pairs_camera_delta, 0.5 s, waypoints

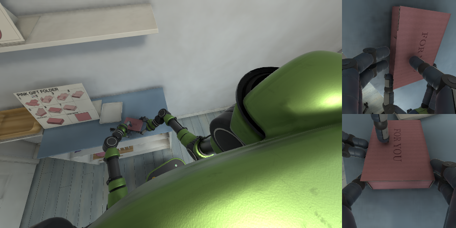R -242 91 934, -83 9 54, 18 -89 42, 86, tips 0 -51 145, 12 53 146, -12 53 147. L -306 112 900, 9 4 99, 19 -98 2, 30, tips 0 24 145, 12 -22 146, -12 -23 147. Base. Camera 893, 0 -46 -89

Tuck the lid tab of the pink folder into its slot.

R: position x=+35 y=-1 z=-18 rotation rx=+1.2 ry=-0.2 rz=-0.5 grip=+5 thumb thumb_x=+0 thumb_y=-3 thumb_z=+0 index index_x=+0 index_y=+3 index_z=+0 middle middle_x=+0 middle_y=+3 middle_z=+0 | L: position x=-13 y=+4 z=-39 rotation rx=+2.9 ry=+0.5 rz=-0.3 grip=+62 thumb thumb_x=+0 thumb_y=+34 thumb_z=+0 index index_x=+0 index_y=-35 index_z=+0 middle middle_x=+0 middle_y=-34 middle_z=+0 | base forward=+0 left=+0 turn_left=+0.0
